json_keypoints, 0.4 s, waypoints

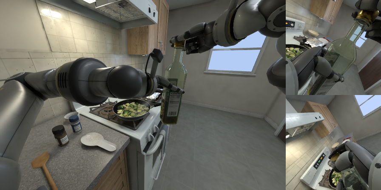R 554 114 482, 3 98 -21, 100 -2 4, 4, tips 15 31 102, 21 47 104, 4 48 104, -9 38 48, -18 34 44. L 563 93 340, 56 -75 -36, -81 -58 -3, 60, tips 13 -2 106, 17 -78 107, 3 -71 106, -10 -73 102, -24 -74 92. Head 28 22. Camera 224 43 441, 82 43 -37, 47 -88 0
{"right": {"points": [551.0, -3.8, 507.3, 542.6, 113.7, 481.8, 566.1, 113.3, 482.8], "thumb": [14.7, 31.2, 101.9], "index": [20.7, 46.6, 104.0], "middle": [4.3, 48.2, 104.0], "ring": [-8.5, 37.9, 48.4], "little": [-17.7, 33.6, 43.8]}, "left": {"points": [496.7, 183.3, 382.9, 531.0, 70.0, 338.5, 595.8, 116.7, 341.1], "thumb": [13.2, -2.2, 105.9], "index": [17.4, -78.4, 106.8], "middle": [3.1, -71.0, 106.4], "ring": [-10.2, -72.8, 102.0], "little": [-23.8, -74.5, 91.9]}, "head": [0.488, 0.383]}

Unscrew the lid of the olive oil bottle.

{"right": {"points": [579.5, -1.1, 509.4, 538.8, 108.9, 482.1, 558.0, 114.4, 482.9], "thumb": [17.8, 61.3, 84.1], "index": [15.9, 30.2, 96.2], "middle": [4.5, 33.4, 95.0], "ring": [-8.5, 37.4, 49.1], "little": [-17.4, 33.8, 43.8]}, "left": {"points": [516.6, 196.1, 384.3, 532.2, 81.0, 340.0, 591.9, 106.7, 341.8], "thumb": [12.8, -36.0, 103.9], "index": [17.3, -67.4, 108.3], "middle": [3.6, -56.7, 103.4], "ring": [-10.3, -72.8, 102.1], "little": [-22.8, -71.5, 92.9]}}
